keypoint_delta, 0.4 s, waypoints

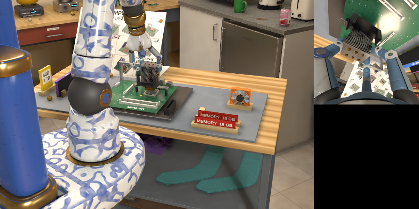R -59 498 1392, 10 95 29, -94 0 34, 44, tips 0 -61 147, 13 7 146, -12 7 146. Base. Camera 638, -1 43 90, 100 2 0

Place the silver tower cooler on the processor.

R499508499487500506515500496t500517500i495489495m505490495 B500500500
